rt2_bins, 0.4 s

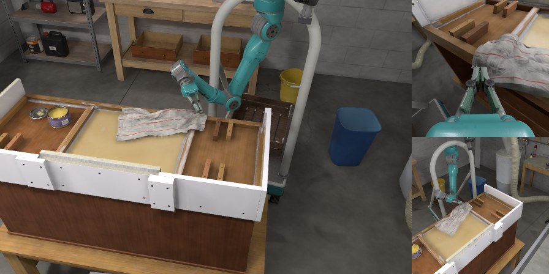R 756 -205 1008, 63 64 -44, 72 -70 0, 1. Camera 2028 219 2016, -72 -22 -66, -31 95 2

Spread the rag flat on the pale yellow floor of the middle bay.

0 127 128 127 128 128 128 192
